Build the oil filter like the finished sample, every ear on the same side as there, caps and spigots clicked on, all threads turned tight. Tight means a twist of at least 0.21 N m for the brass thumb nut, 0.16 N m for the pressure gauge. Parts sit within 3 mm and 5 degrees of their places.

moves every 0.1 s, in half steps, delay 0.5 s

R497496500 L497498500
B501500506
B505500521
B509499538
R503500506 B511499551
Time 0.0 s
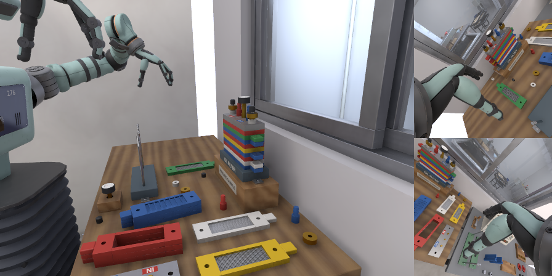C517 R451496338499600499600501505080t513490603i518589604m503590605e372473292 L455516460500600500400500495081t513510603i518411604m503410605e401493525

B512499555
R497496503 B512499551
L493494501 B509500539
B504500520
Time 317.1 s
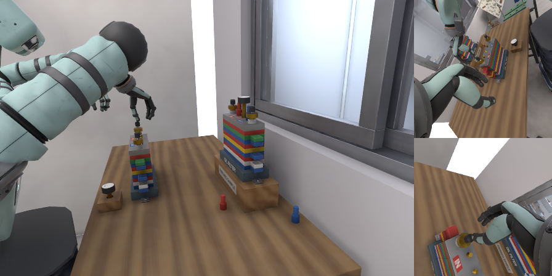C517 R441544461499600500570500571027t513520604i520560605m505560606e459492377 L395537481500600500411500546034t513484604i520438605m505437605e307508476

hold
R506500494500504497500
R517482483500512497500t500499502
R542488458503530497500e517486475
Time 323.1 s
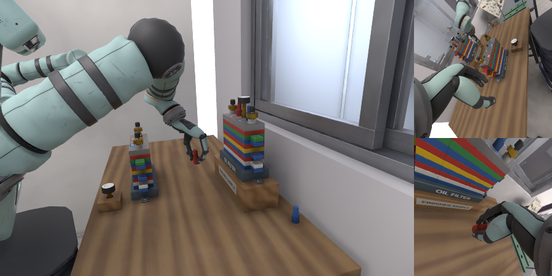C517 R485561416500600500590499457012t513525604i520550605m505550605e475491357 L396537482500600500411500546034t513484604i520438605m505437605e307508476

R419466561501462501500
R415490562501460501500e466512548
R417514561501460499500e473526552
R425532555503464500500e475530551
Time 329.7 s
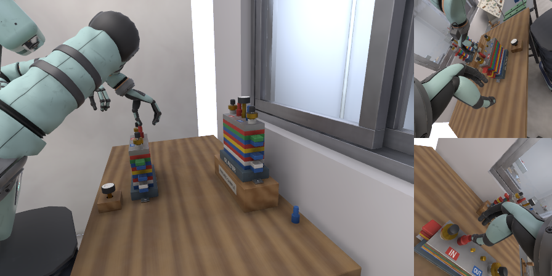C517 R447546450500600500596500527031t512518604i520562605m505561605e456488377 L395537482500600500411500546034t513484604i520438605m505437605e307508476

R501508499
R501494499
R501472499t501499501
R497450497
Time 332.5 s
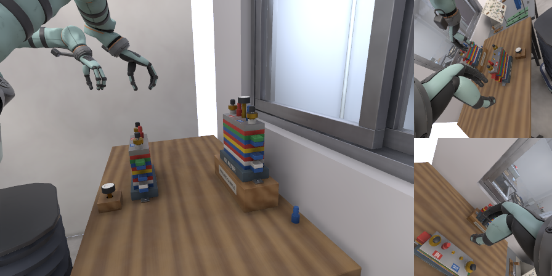C517 R447518450501600500596500527032t513517605i520562605m505561605e441459371 L395518482500600500411500546034t513484604i520438605m505437605e307475471

R494508506507498513500e513510501
R492514511510498521500e516512501
R484518516513496530500e525518500
R479518521517496540500e534524497
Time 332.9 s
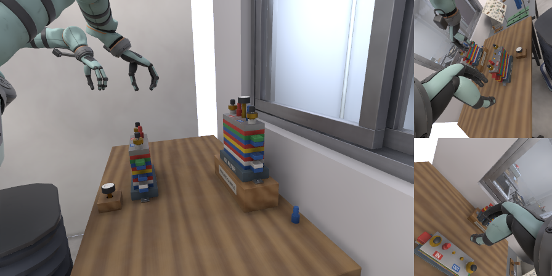C517 R447518450500600500596501527032t513517605i520562605m505561605e441459371 L396517482500600500411500546034t513484604i520438605m505437605e307475471

R476516527523500548500e542530494
R476510533531502557500e550534490
R479500538537506565500e555540487
R486486542541514572500e559550486
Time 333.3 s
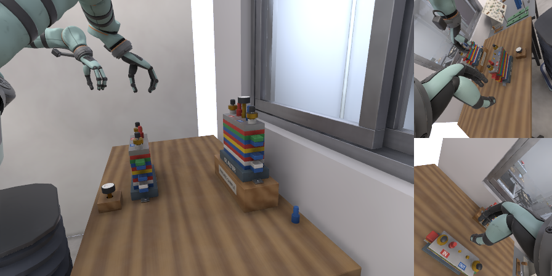C517 R445521453487599505595511528032t513517605i520562605m505561605e445461371 L396518482500600500411500546034t513484604i520438605m505437605e307475471

R501468547547522581500e564556476
R524452547552530586500e564562476
R559436542555542592500e565570469
R603430533557554593500e564576462
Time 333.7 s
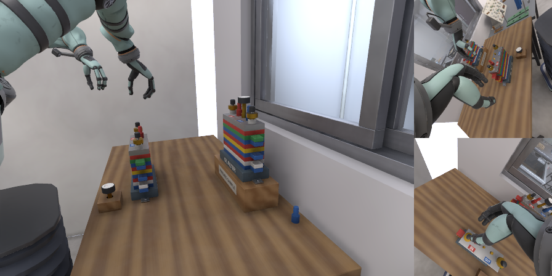C517 R439524461452585523585540533032t513517605i520562605m505561605e455468368 L396518482500600500411500546034t513484604i520438605m505437605e307475471

R651434516557566596500e559580455
R698450489557578599500e557588446
R742480453554590596500e551592441
R773518408549600595500e542590435
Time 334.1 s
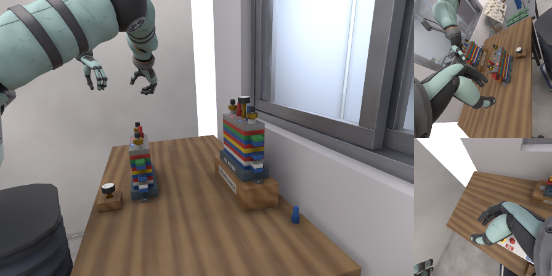C517 R440515473423530557557572540032t513517605i520562605m505561605e469480363 L396518482500600500411500546034t513484604i520438605m505437605e307475471

R777548367545604602500e533584434
R728532360552588615500e520564446
R664508378561566626500e510542465
R616496395565550627500e506520475
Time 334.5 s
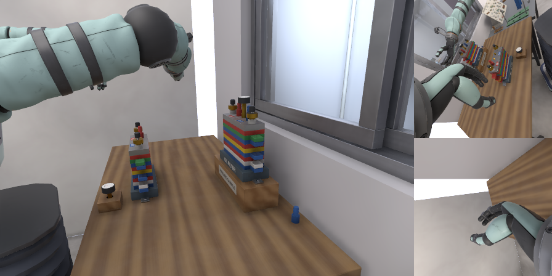C517 R478500476469456584523582552032t513517605i520562605m505561605e481497351 L396518482500600500411500546034t513484604i520438605m505437605e307475471

R589486402564544620500e504492476
R569474408562542610500e503464480
R548464415559540602500e500446480
R524458425558536598500e497440480
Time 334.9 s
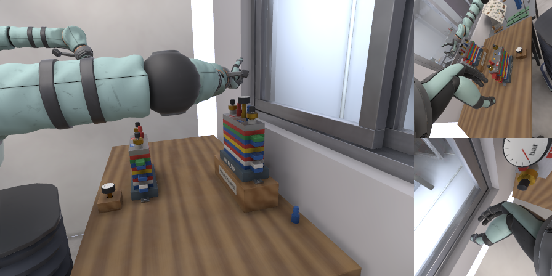C517 R535507449566447553500570571032t513517605i520562605m505561605e486511339 L396517482500600500411500546034t513484604i520438605m505437605e307475471

R503454435558532595500e496444482
R486448443555528589500e493446479
R475444452552522583500e493454479
R470448456547518578500e494462483
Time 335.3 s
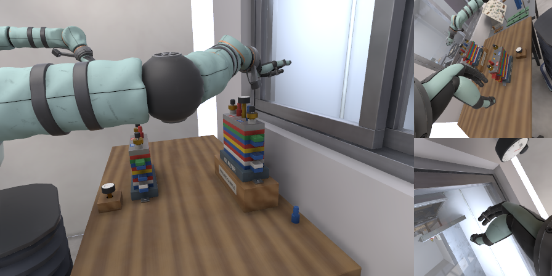C517 R555505427599510512487520597032t513517605i520562605m505561605e487504333 L396517482500600500411500546034t513484604i520438605m505437605e307475471

R480480449528516571500e496478487
R500534429501508561500
R510578419482498549500
R507584422477490542500
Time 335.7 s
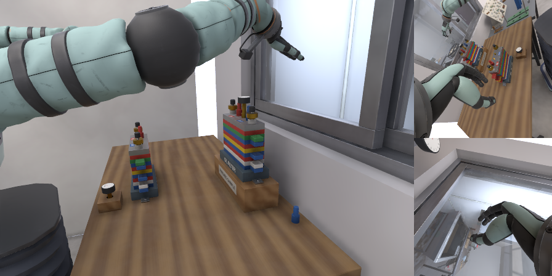C517 R554497414572569508512476596032t513517605i520562605m505561605e485493327 L396517482500600500411500546034t513484604i520438605m505437605e307475471

R501574431480488534500
R494556443487488527500
R490540453490488521500
R490530465493490516500
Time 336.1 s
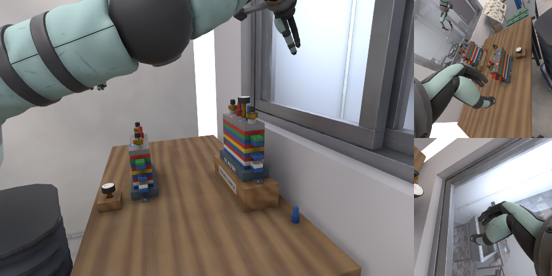C517 R551500401532594513535476591032t513517605i520562605m505561605e485492324 L396517482500600500411500546034t513484604i520438605m505437605e307475471

R493518476496492510500
R494510486497496506500
hold
hold
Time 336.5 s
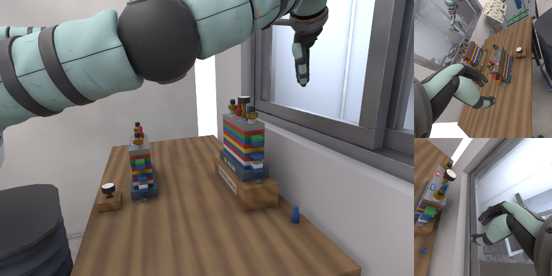C517 R551515387507600503530495595032t513517605i520562605m505561605e486496323 L396517482500600500411500546034t513484604i520438605m505437605e307475471

R497496497500500500500
hold
R497502500
R497522500
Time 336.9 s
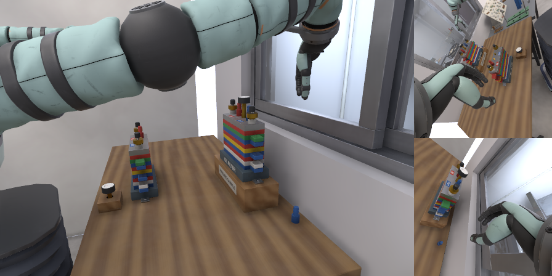C517 R550520383500600500525500597032t513517605i520562605m505561605e486497323 L396517482500600500411500546034t513484604i520438605m505437605e307475471

R497546497
R499576496
R500598497
R499608499e503550483
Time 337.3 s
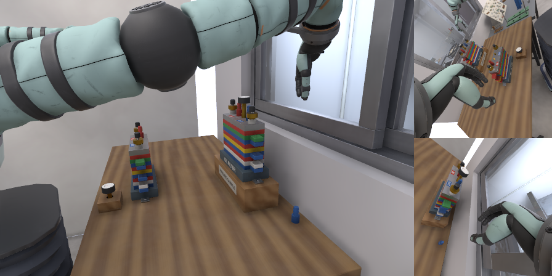C517 R549520383500600500525500597032t513517605i520562605m505561605e486497324 L396517482500600500411500546034t513484604i520438605m505437605e307475471

R497610497
R496610499
R497610500
R499606499
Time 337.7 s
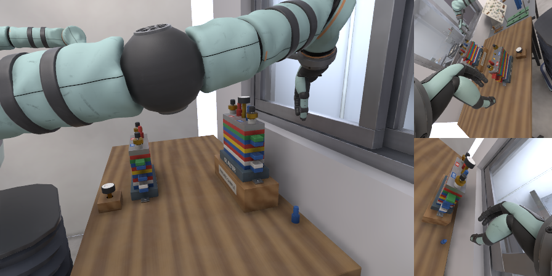C517 R550536383500600500525500597032t513517605i520562605m505561605e488506318 L396517482500600500411500546034t513484604i520438605m505437605e307475471

R499598499
R499576499
R497550497
R497522497
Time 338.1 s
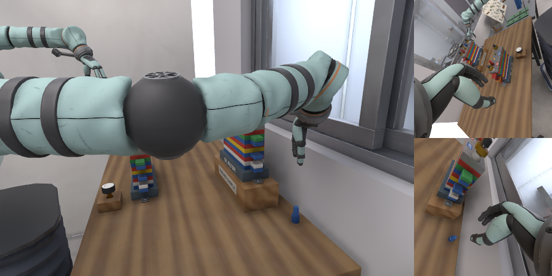C517 R549561383500600500525500597032t513517605i520562605m505561605e487518316 L396517482500600500411500546034t513484604i520438605m505437605e307475471

hold
hold
hold
hold
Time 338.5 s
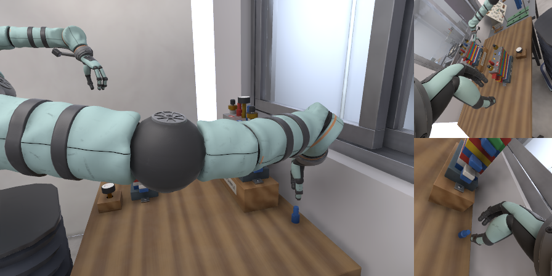C517 R549579383500600500525500597032t513517605i520562605m505561605e486527318 L396517482500600500411500546034t513484604i520438605m505437605e307475471

hold
hold
R496496499
R494496500
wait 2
R499500499
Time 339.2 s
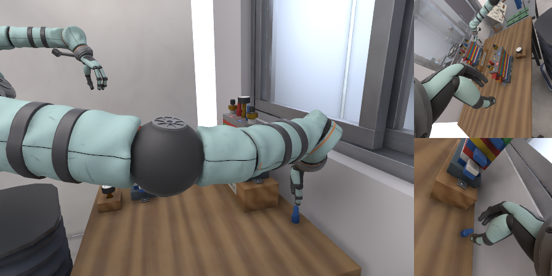C517 R549580383500600500525500597032t513517605i520562605m505561605e486528318 L396517482500600500411500546034t513484604i520438605m505437605e307475471

R499516499
R499534499
R497542500
R497540500
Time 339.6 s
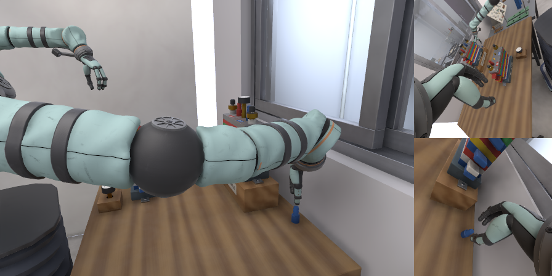C517 R549580383500600500525500597032t513517605i520562605m505561605e486528318 L396517482500600500411500546034t513484604i520438605m505437605e307475471

R499534499
R497528497500500500500
R496516499
hold
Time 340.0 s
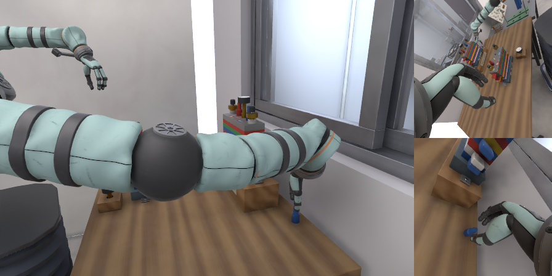C517 R549586383500600500525500597032t513517605i520562605m505561605e485531320 L396517482500600500411500546034t513484604i520438605m505437605e307475471

hold
hold
hold
R499498499t500507499i500496500m500495500
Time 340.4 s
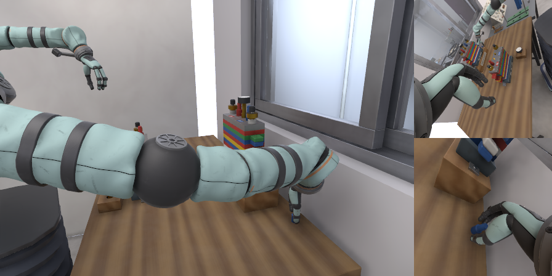C517 R549593383500600500525500597032t513517605i520562605m505561605e484534323 L396517482500600500411500546034t513484604i520438605m505437605e307475471

hold
Rt500506500i500496500m500495500
Rt500504500i500496500m500495500
Rt500503500i500496500m500495500
Rt500504500i500496500m500495500
Rt500504500i500496500m500495500
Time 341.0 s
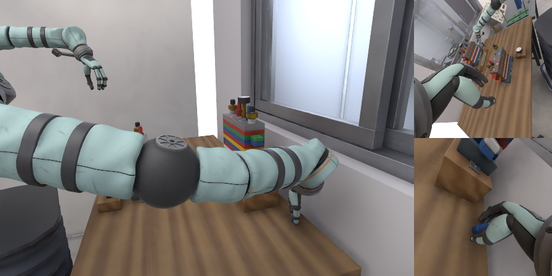C517 R549593383500600500525500597027t513520605i520560605m505559605e484535324 L396517482500600500411500546034t513484604i520438605m505437605e307475471

Rt500499500i500496500m501500500
R497494497i500495500m500501499
R497488497t500504499i500500499m500498499
R497472497t500510498i500499500m500495499
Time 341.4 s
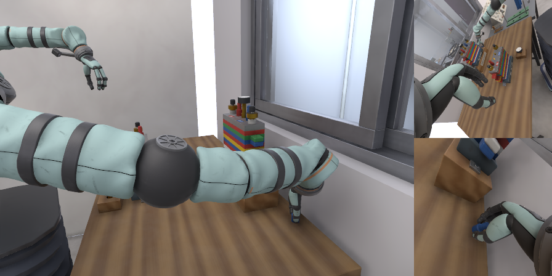C517 R549593383500600500525500597016t513525604i520555605m505553605e484534323 L396517482500600500411500546034t513484604i520438605m505437605e307475471

R497448497i499500499e508472486
R497418497i499497499e511454480
R496394499t500508498m499494498
R496382499t501509497i499496499m499494497
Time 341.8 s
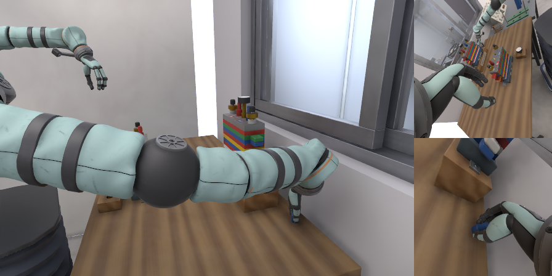C517 R549593383500600500525500597015t513524605i520551605m505552605e485534323 L396517482500600500411500546034t513484604i520438605m505437605e307475471

R497378497t501510497i499495499m499493497
R499378499t501511497
R499378499t500511497
R497380497t500509498i500496499m500495498
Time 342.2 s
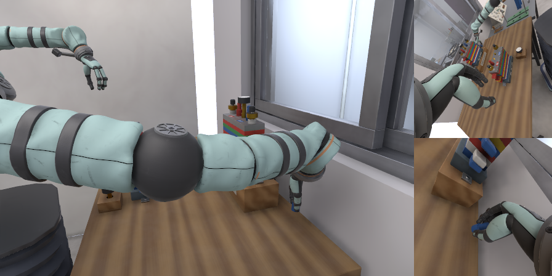C517 R549579383500600500525500597013t513526605i520552605m506552606e486525317 L396517482500600500411500546034t513484604i520438605m505437605e307474471

R496380499t499508498i500497499
R484382504500502500500e499436518
R472390511500508500500
R442420524500516500500
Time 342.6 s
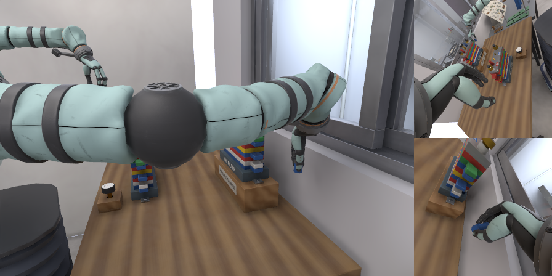C517 R549553383500600500525500597012t514527605i520552605m505551605e488513316 L396517482500600500411500546034t513484604i520438605m505437605e307475471

R411454538500524500500
R395482545500530500500t500510497i499496499
R390494548501532501500t500511497m500494498
R390500551501532501500m500494497
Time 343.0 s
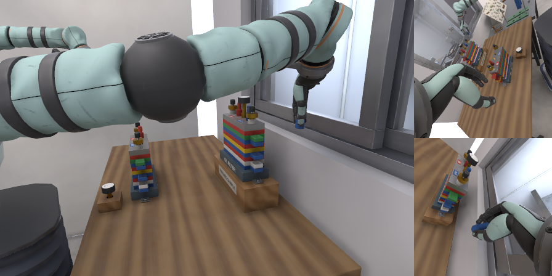C517 R547528384500600500527500596012t513526605i520552605m505551605e487500318 L396517482500600500411500546034t513484604i520438605m505437605e307475471

R391500552501530501500
R391498549501530501500
R391498549501532501500i499495498
R391498549501532501500
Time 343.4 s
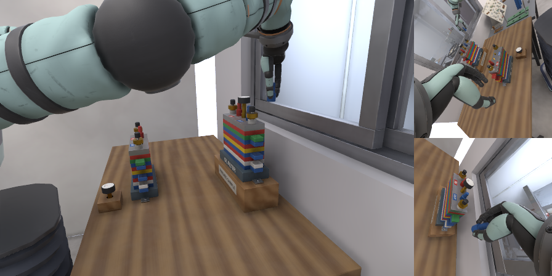C517 R528519393501600500545500589012t513527605i520552605m505551605e485494309 L396517482500600500411500546034t513484604i520438605m505437605e307475471

R391498549501530501500
R392504548501530501500
R395516548501532501500
R400532547501530501500
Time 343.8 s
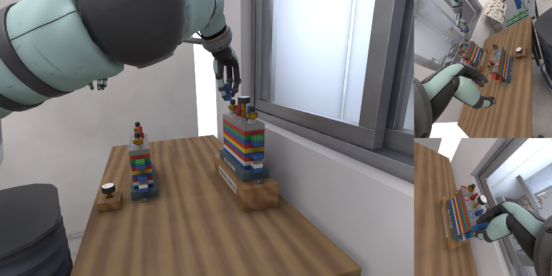C517 R505519404501600500564500576012t513527605i520552605m505551605e483487314 L396517482500600500411500546034t513484604i520438605m505437605e307475471

R404548542501528501500
R409560540501526501500
R415564537500524500500
R418566537501524501500
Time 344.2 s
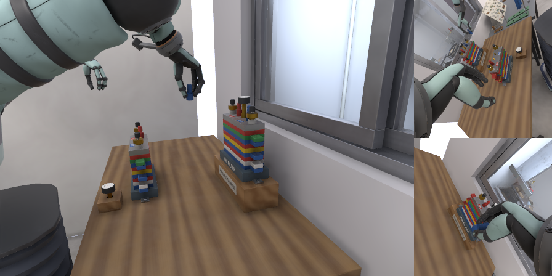C517 R481521415501600500580500559012t513527605i520552605m505551605e480477330 L396517482500600500411500546034t513484604i520438605m505437605e307475471

R424566534501522501500
R445556521501516501500
R469542511501510501500
R487522501
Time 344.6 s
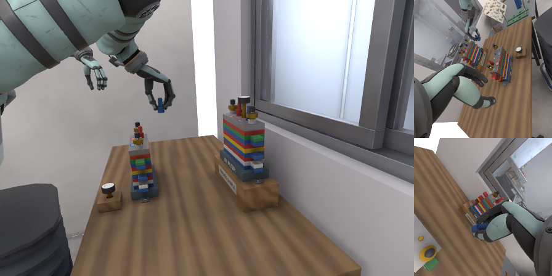C517 R460533425500600500591500541012t513526605i520552605m505551605e471473352 L396517482500600500411500546034t513484604i520438605m505437605e307475471

Rt499508497i500498499m500495498
R500498497
Rt499508498i500498500
hold
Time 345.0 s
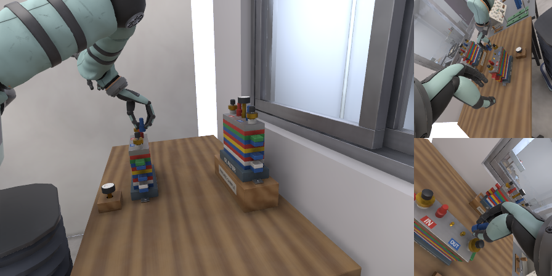C517 R446547432500600500596500528012t513526605i520552605m505551605e462475367 L395518482500600500411500546034t513484604i520438605m505437605e307475471

hold
hold
hold
Rt500509497i499497499
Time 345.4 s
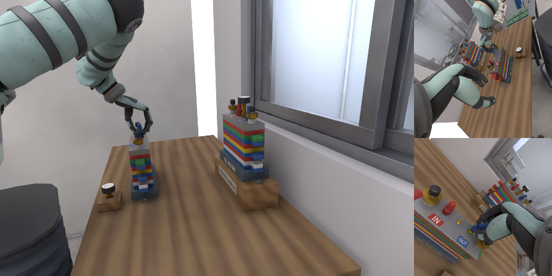C517 R445549432500600500596500527012t513526604i520552605m505551605e461476368 L396517482500600500411500546034t513484604i520438605m505437605e307475471

hold
R501496496
Rm500494498
hold
Rt500510498
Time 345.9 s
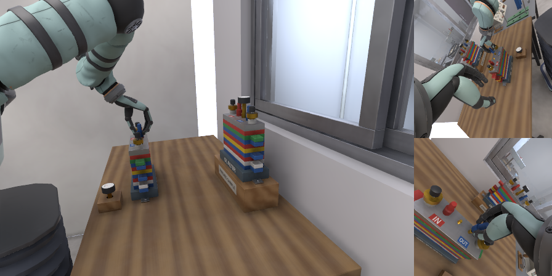C517 R445549432500600500596500527012t513526605i520552605m505551605e461476368 L396517482500600500411500546034t513484604i520438605m505437605e307475471

hold
R500498497t500510497m500494497
R500502497499500499500
R499508496497500500500
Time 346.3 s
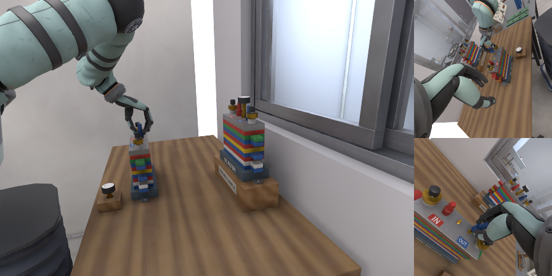C517 R445549432500600500596500527012t513526604i520552605m505551605e462475368 L396517482500600500411500546034t513484604i520438605m505437605e307475471

R497508497i500496499
R499506499499500501500t500511497m499493497
R500504497
R499506496
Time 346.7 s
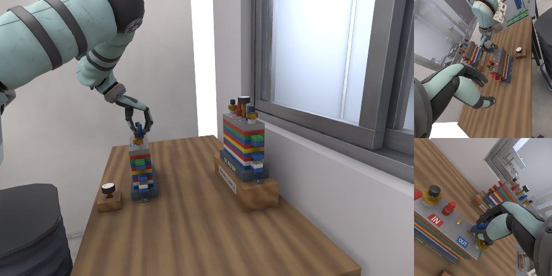C517 R445549432500600500596500527012t513526605i520552605m505551605e461476368 L396517482500600500411500546034t513484604i520438605m505437605e307475471

R499506496
R500506497
R500508497
R500508497
